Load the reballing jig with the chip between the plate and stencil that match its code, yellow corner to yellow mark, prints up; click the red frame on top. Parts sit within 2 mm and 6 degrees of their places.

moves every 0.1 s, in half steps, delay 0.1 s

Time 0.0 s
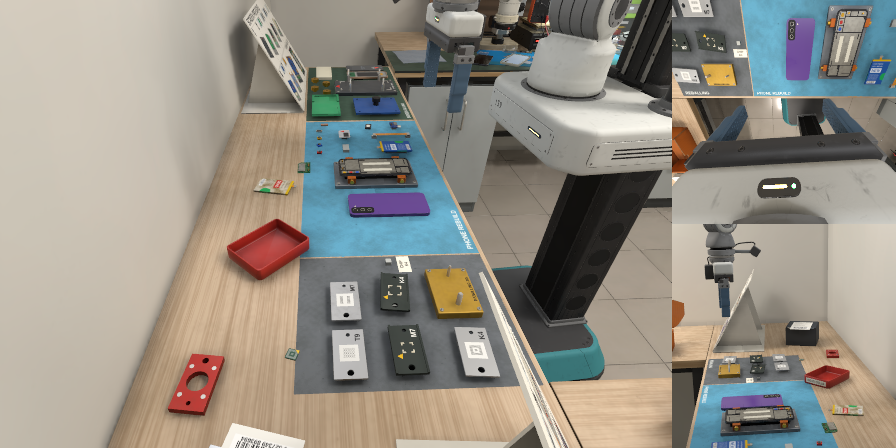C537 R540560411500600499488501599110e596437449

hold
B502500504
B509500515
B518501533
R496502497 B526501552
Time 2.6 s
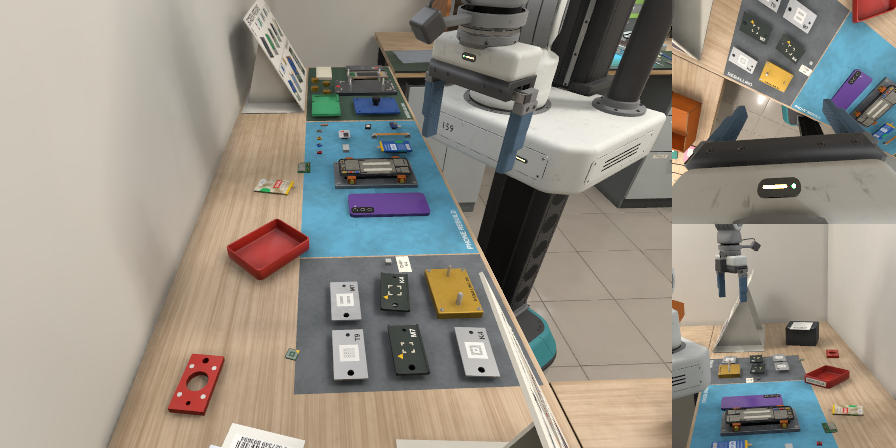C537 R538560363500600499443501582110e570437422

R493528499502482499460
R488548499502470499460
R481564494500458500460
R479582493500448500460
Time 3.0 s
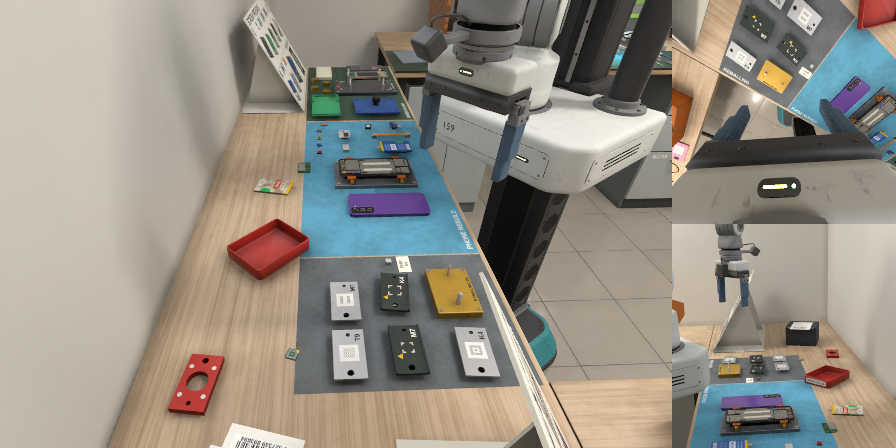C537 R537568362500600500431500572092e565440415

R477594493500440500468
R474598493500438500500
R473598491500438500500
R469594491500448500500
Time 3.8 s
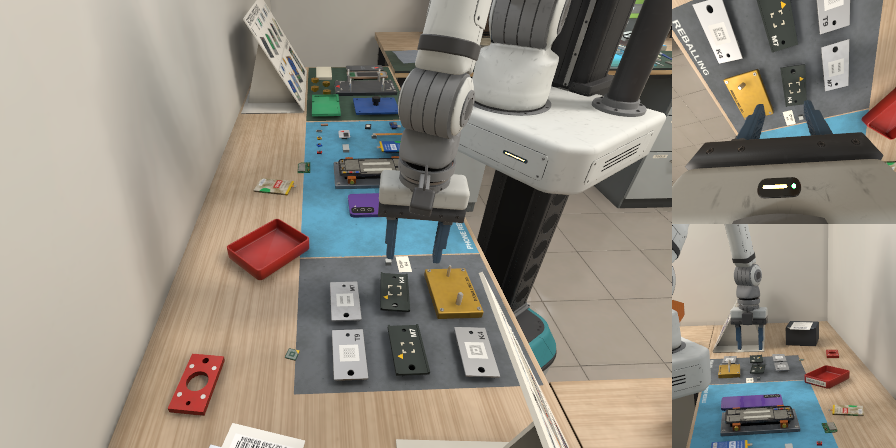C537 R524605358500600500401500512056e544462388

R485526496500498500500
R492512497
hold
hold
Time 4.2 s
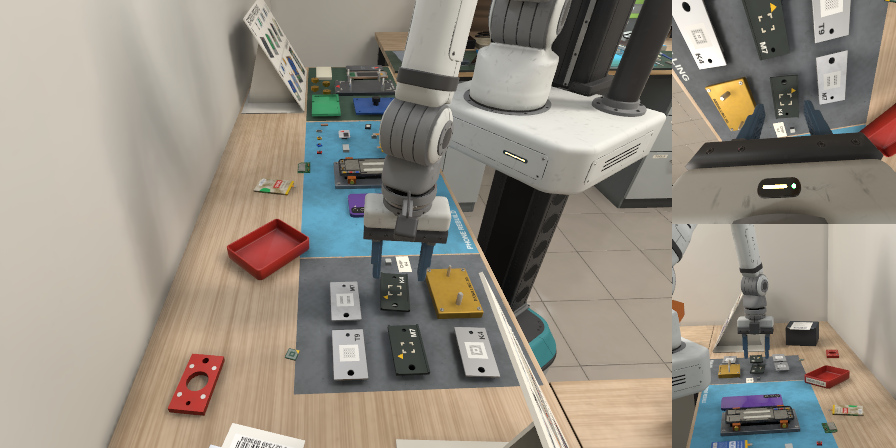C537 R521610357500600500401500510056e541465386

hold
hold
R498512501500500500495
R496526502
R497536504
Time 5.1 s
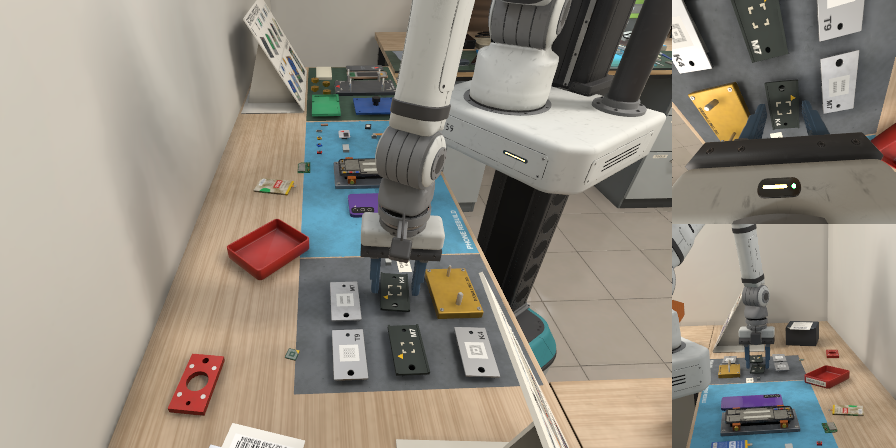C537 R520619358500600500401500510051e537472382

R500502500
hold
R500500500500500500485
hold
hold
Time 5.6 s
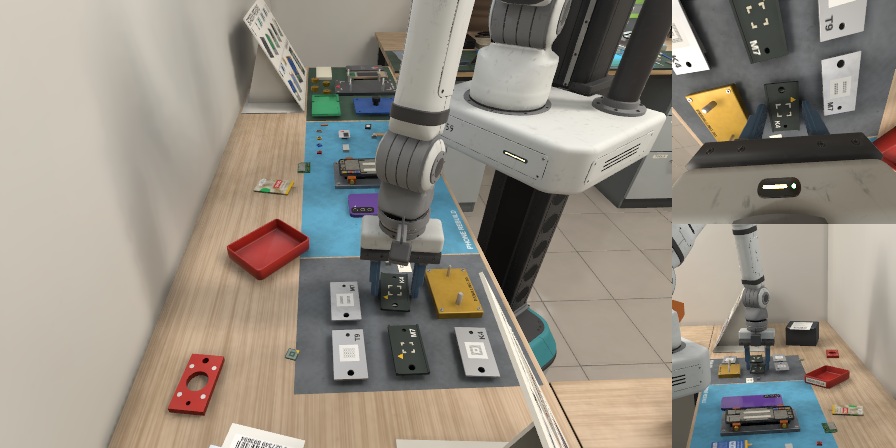C537 R520619358500600500401500510044e537472382

hold
hold
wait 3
R500486500
R504470500500498500500
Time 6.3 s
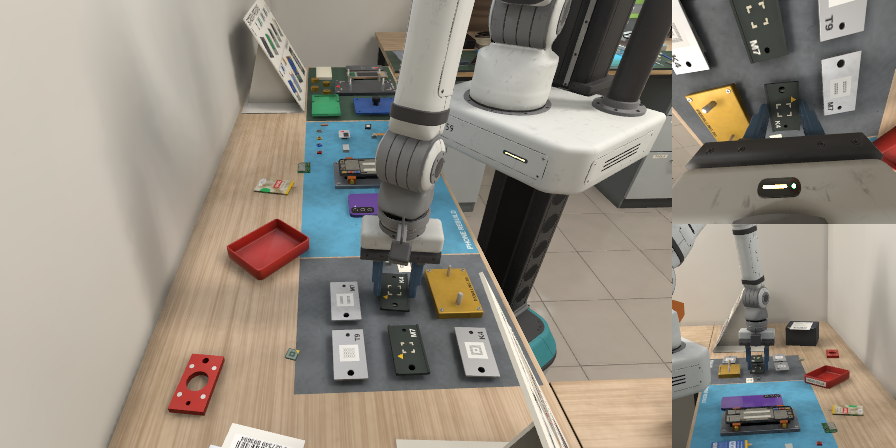C537 R520619358500600500401500510043e537471382

R522460500500496500500
R545460501500492500500
R565470502500490500500
R576484501500488500500
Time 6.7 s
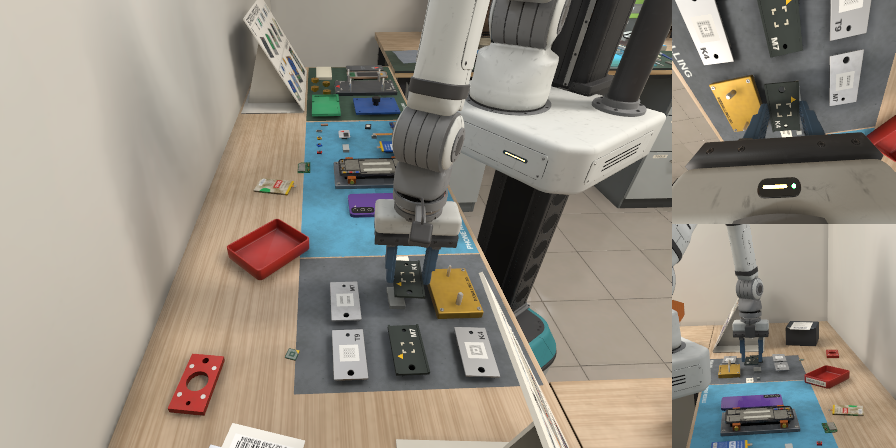C537 R529611358500600500400500505043e545464385

R573496500500488500500
R562500499500488500500
R542500500
R527500500499496498500
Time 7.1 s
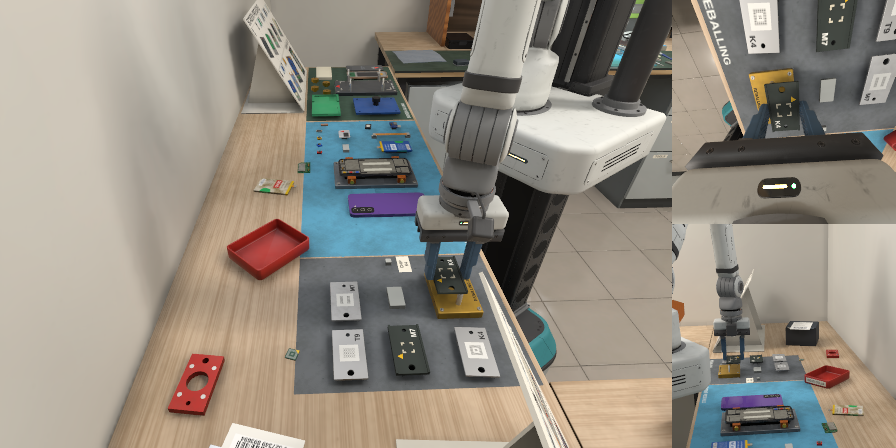C537 R542610358499600500400499498043e553462382

R513500500
R504500500500498500500
hold
hold
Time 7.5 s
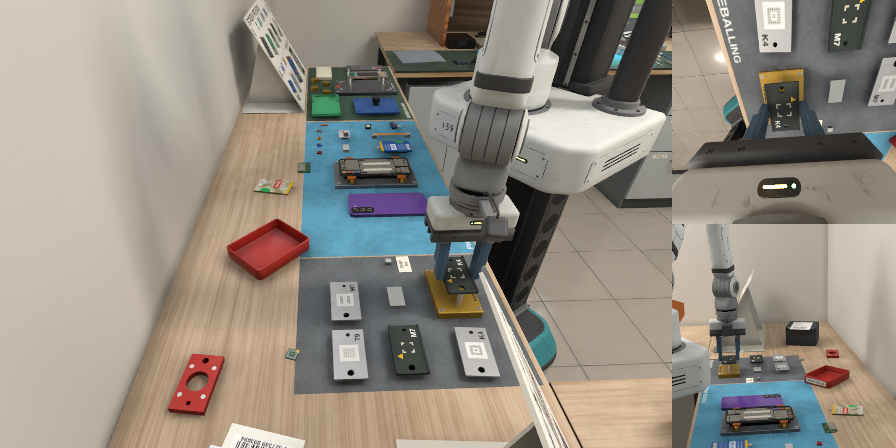C537 R543611358500600500400500496043e554462382

hold
R500502500
R500506500
R500508500
R500510500
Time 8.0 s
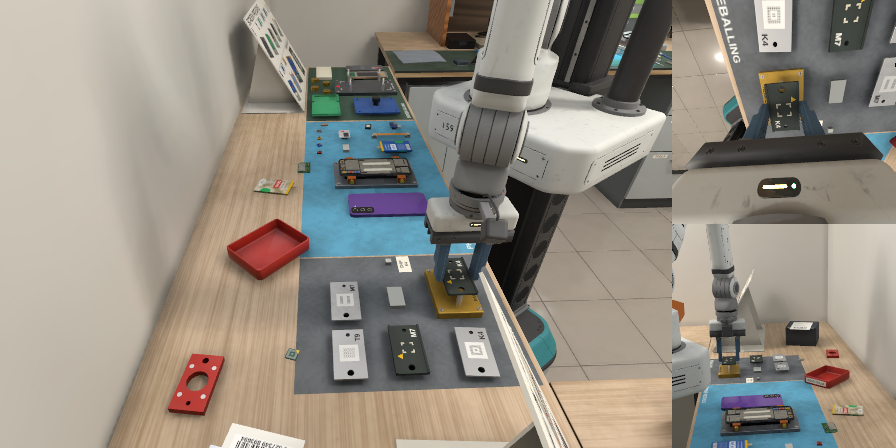C537 R543612358500600500400500496043e554463381

R500512500500502500500
R500512500
R500510500
R500496500
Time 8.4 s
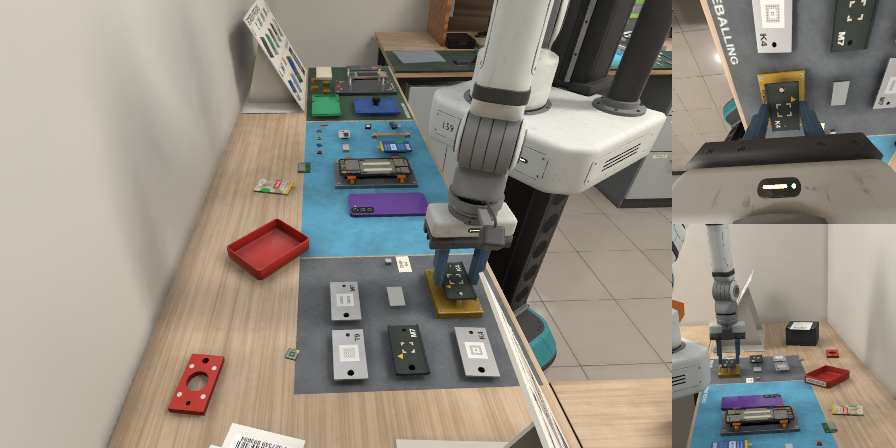C537 R543614358500600500400500497043e553465379

hold
hold
hold
hold
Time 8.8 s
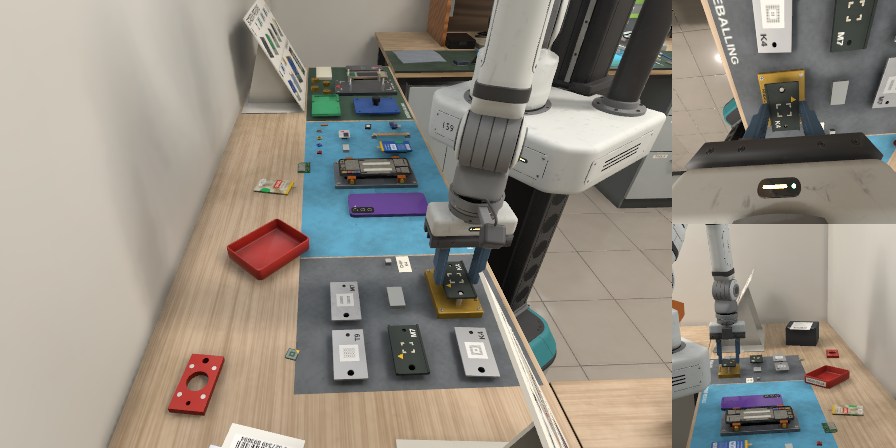C537 R543613358500600500400500497043e553464380

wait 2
R501502502500498500500
R501506502
R501510502
R500512500
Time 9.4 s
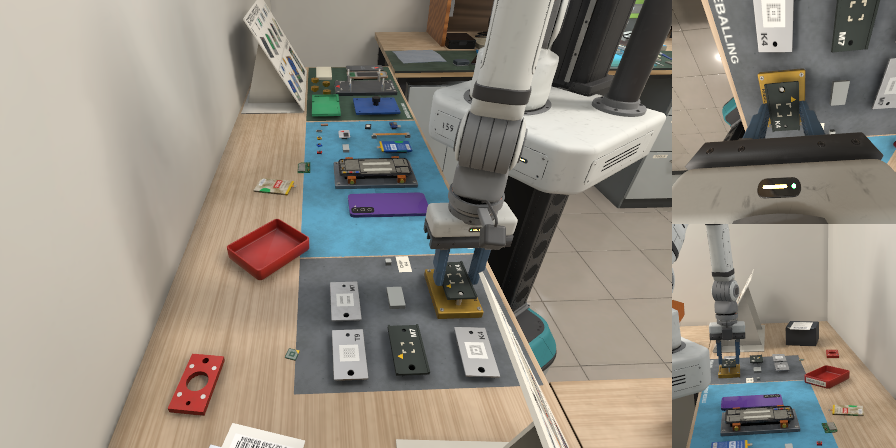C537 R543614358500600500400500496043e553465379

R500512500
R500512500
R500510500
R500510500
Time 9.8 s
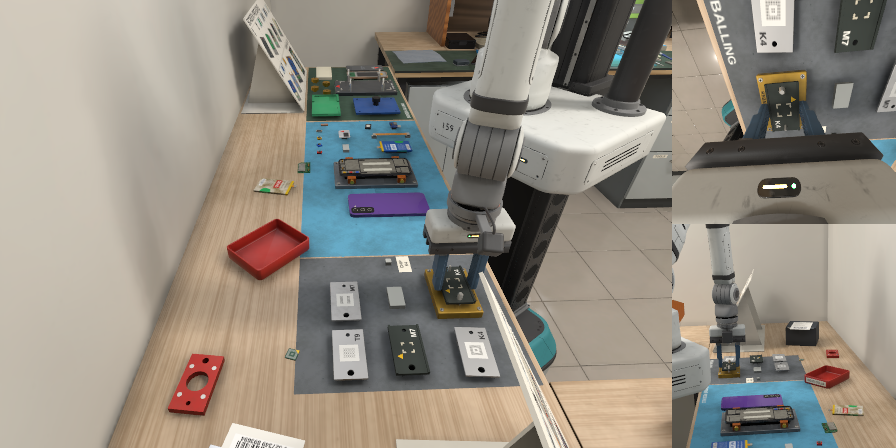C537 R543617358500600500400500496043e552467378

R500510500
R500512500
R500500500
hold
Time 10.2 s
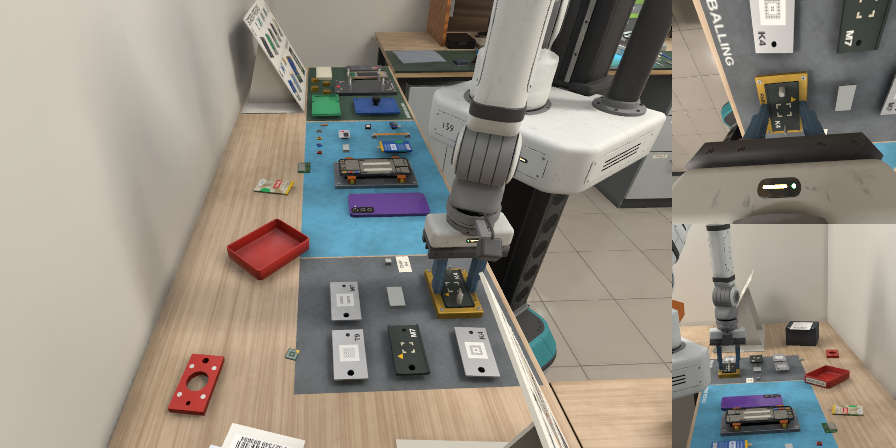C537 R543618358500600500400500496043e552468377

hold
hold
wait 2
R500500500500500500510
R500500500500500500508
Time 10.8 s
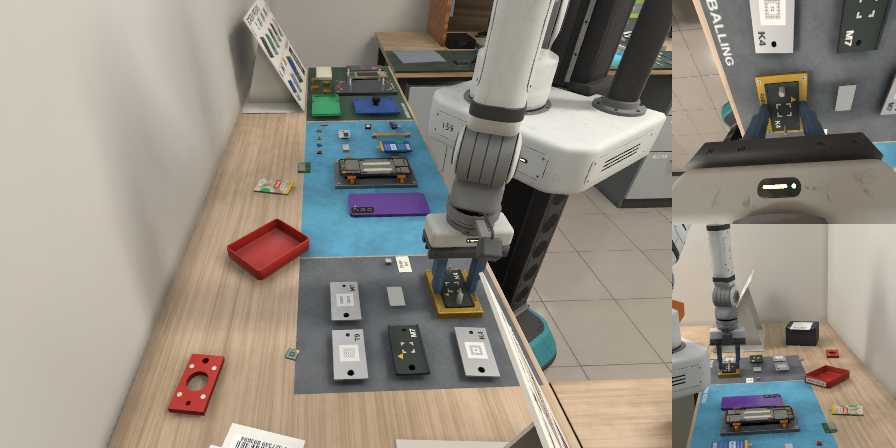C537 R543618358500600500400500496043e552468377

hold
hold
hold
R501488502
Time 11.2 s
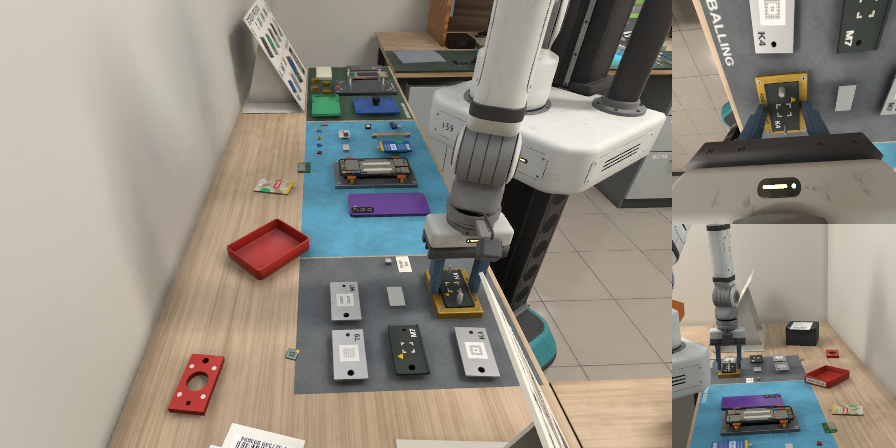C537 R543618358500600500400500496051e552468377

R501472502500500500483
R497452499500498500500
R492440497500496500500
R474442488500484500500
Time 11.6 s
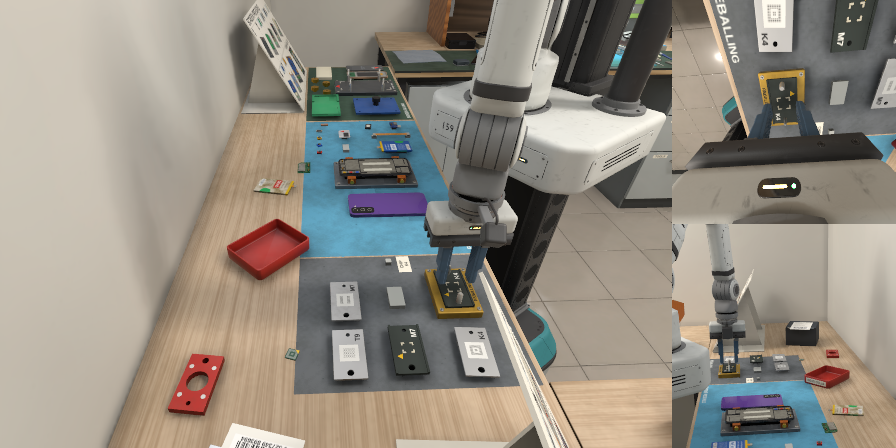C537 R543609358500600500400500495034e554461383

R452456479500470500500
R429474468500454500500
R412490460500444500500
R404498458500438500500
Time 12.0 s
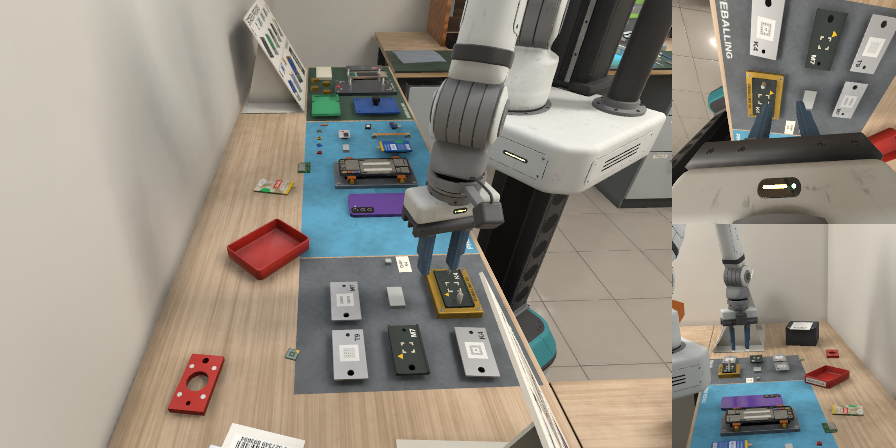C537 R529603352500600500406500465034e549460387

R401500457500438500500
R401500457500438500500
R404500458500438500500
R404504458500438500500
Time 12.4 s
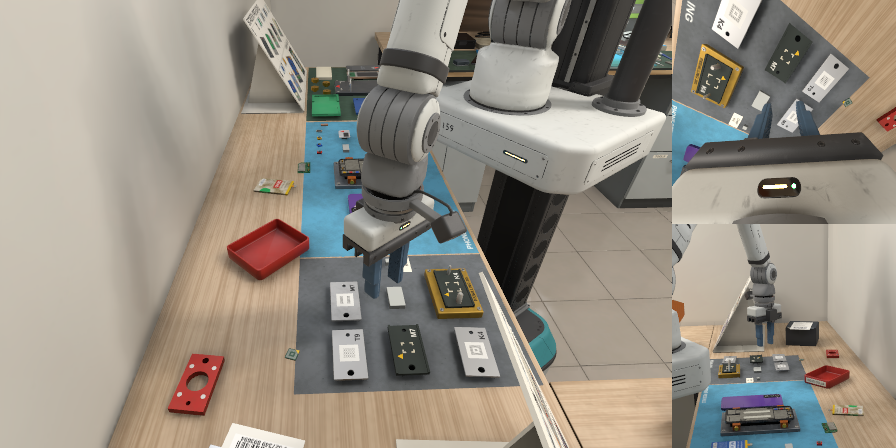C537 R509603343501600500431500428034e539467385

R401510457500438500500
R407520459500446500500
R417534462498458501500
R435544471499472503500
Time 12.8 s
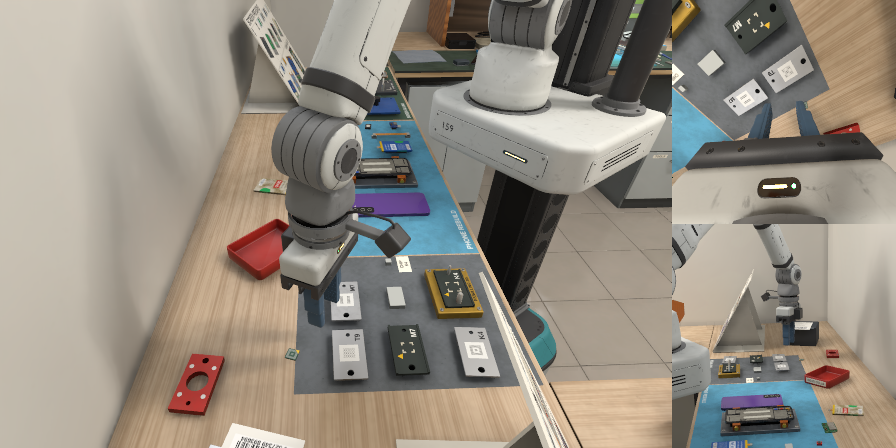C537 R488608333501600500466500406034e529479382

R452548479499484503500
R469540486
R480530492498498501500
R491516495
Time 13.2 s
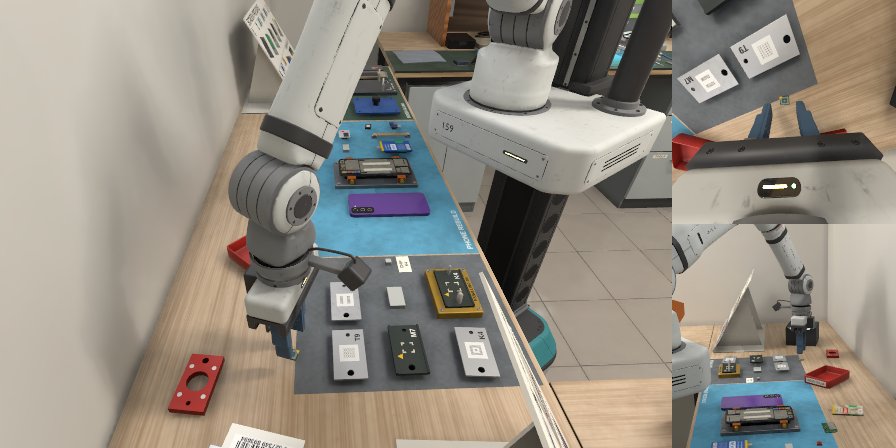C537 R482615331500600500471500404034e524489379

hold
R500500500500500500500
hold
R500500500500500500491
R503502501
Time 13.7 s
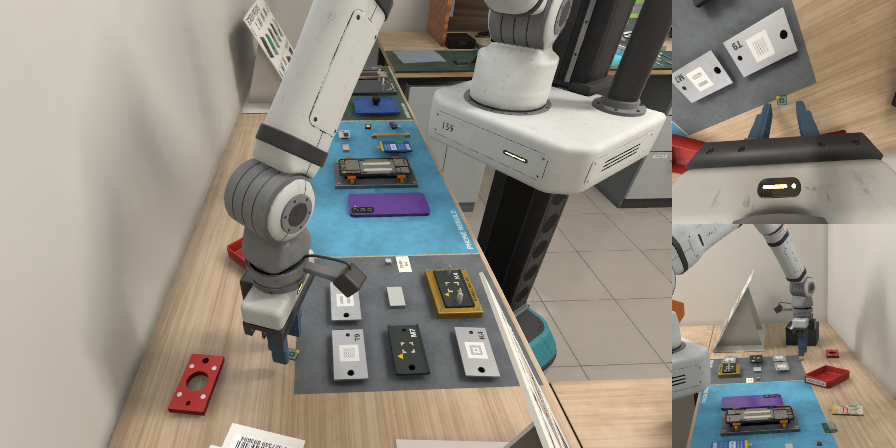C537 R481616330500600500471500404034e523490379

R505506502
R505510502
R505510502500498500500
R505510502
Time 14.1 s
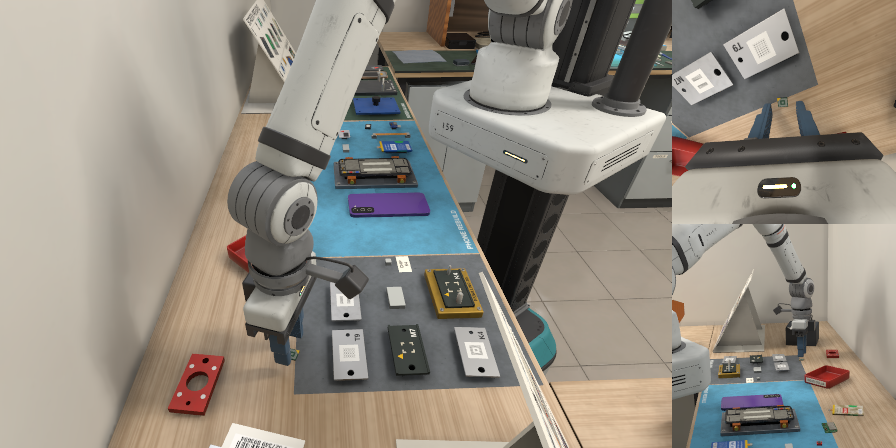C537 R482618331500600500471500404032e523490378

R503510501
R500510500
R500510500
R500512500
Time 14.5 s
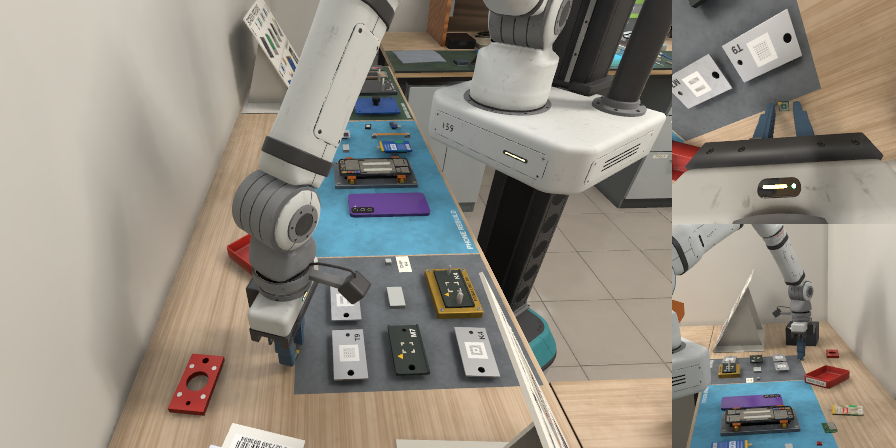C537 R483620331500600500472500404025e523492378

R500510500
R500508500
R500500500
hold
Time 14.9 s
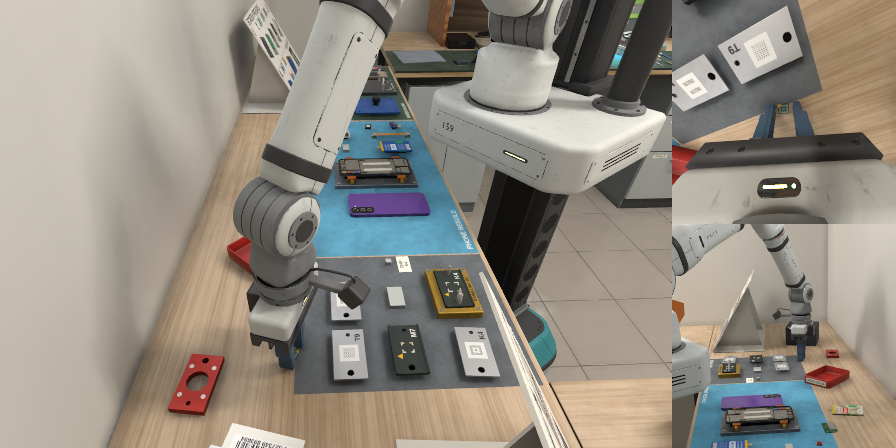C537 R483621331500600500472500404025e523493377

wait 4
R501500502500500500486
hold
hold
R500500500
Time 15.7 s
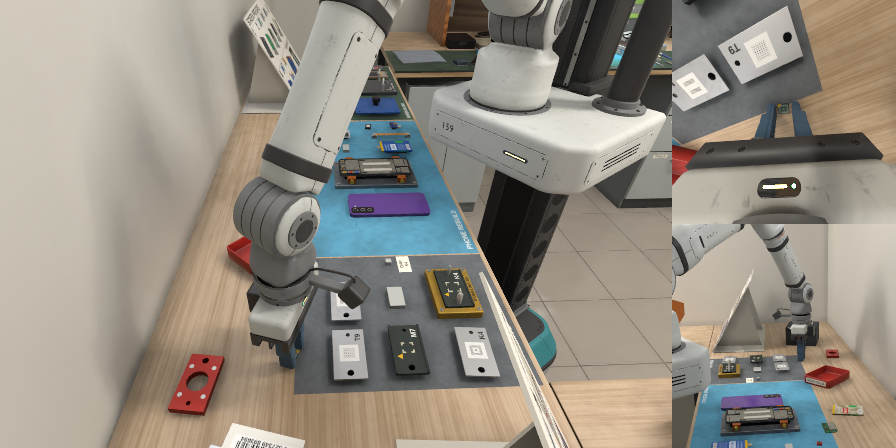C537 R483621331500600500472500404016e523492377

hold
hold
R500482500
R500462500
R501438502
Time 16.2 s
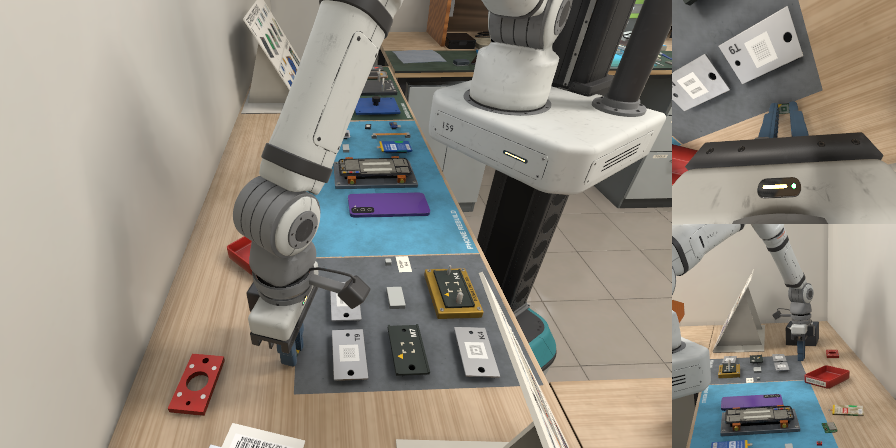C537 R483619331500600500472500404015e524490378

R504426503500506500500
R514432506500522500500
R530450512502538499500
R539470517500554500500
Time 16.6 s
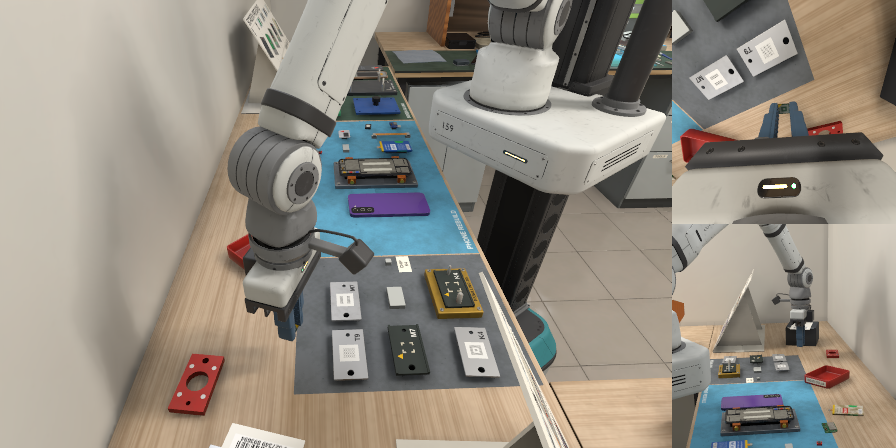C537 R485606332500600499462499408015e528479382

R545486518500562500500
R546496522500566500500
R546500522502566499500
R548500521502566499500
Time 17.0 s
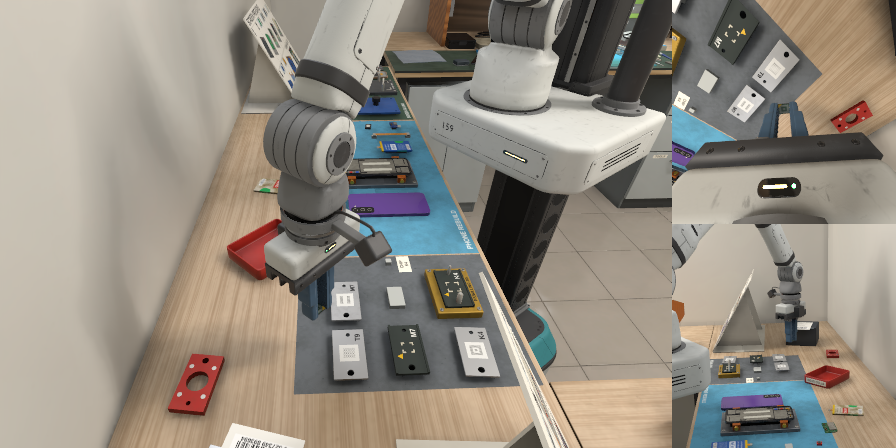C537 R494603336500600500425500433015e533473384

R548500521500566500500
R548498521500566500500
R546498522500566500500
R545500520500566500500
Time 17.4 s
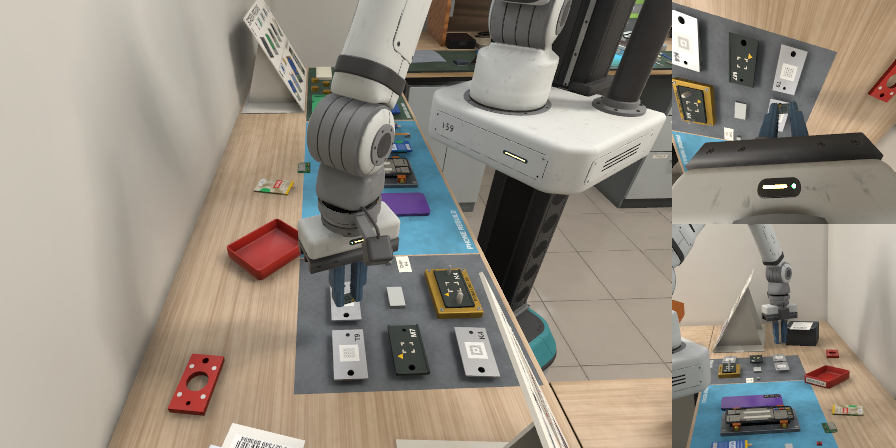C537 R505603341500600500402500481015e537469385

R547500519500566500500
R548500521500566500500
R548498521502566499500
R546500522502566499500
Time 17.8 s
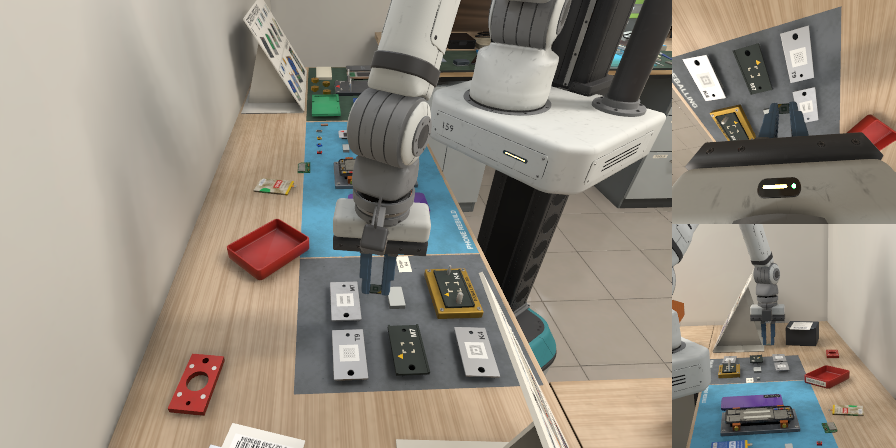C537 R514603345500600500403500523015e542465386

R545498520500566500500
R548500521500566500500
R548500521500566500500
R545500520500566500500
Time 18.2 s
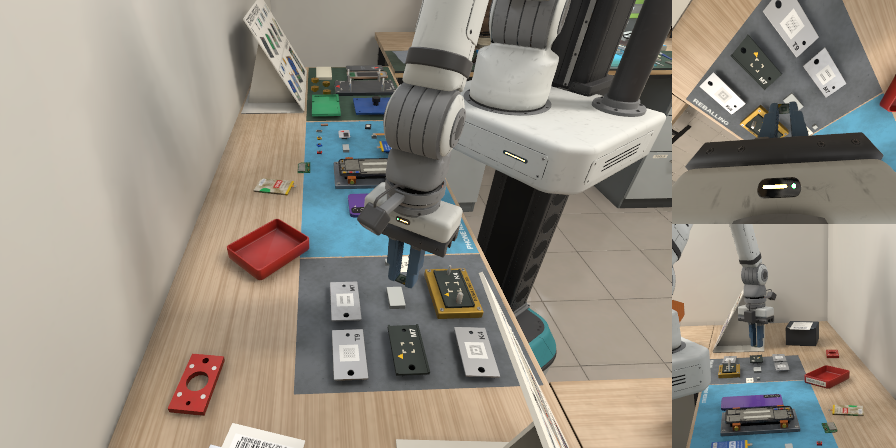C537 R523603349500600500425500566015e547462387

R545498520500566500500
R548500521500566500500
R548502521500566500500
R549516523500560500500
